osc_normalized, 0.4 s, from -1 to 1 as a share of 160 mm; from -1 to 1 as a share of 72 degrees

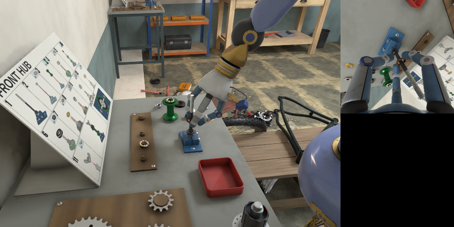R 351 -289 78, 44 -11 -89, 87 -20 46, 23, tips 0 -17 145, 20 9 146, -19 8 146. Base. Camera 619 216 451, -31 -79 -53, -93 37 -1

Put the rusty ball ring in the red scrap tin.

[0.000, -0.002, 0.433, 0.000, 0.000, 0.000, 0.89, 0.000, 0.000, 0.000, 0.000, 0.000, 0.000, 0.000, 0.000, 0.000, 0.000, 0.000, 0.000]
